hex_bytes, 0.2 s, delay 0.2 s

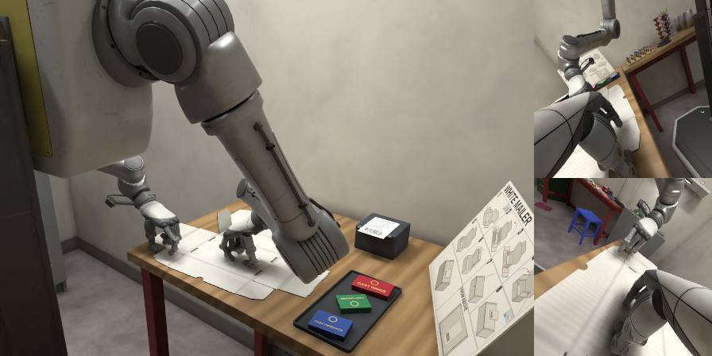R -71 616 1020, 0 100 1, -85 -1 53, 15, tips 16 28 119, 18 72 120, 7 47 78, -11 43 70. L -280 608 1055, 13 97 -22, -83 23 52, 27, tips 14 -19 122, 17 -78 123, 7 -47 80, -11 -44 71. Base. Camera 618, 0 34 94, 100 -1 0

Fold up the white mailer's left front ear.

7FF804800800800800C7F80080080080080080080080080080080080081B6FD7108107E87F6D738097DF7FB800800800800800800800800800800800800
